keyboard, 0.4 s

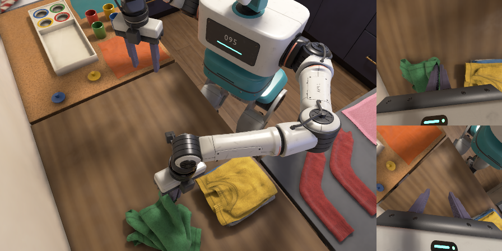R -141 595 588, 0 100 0, 95 0 -30, 62. L -45 754 210, -15 98 -10, 84 18 52, 5. Base. Camera 808, -1 86 52, 100 1 0

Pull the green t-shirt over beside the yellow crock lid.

L> a25 r46 w18 k2 j4 x5
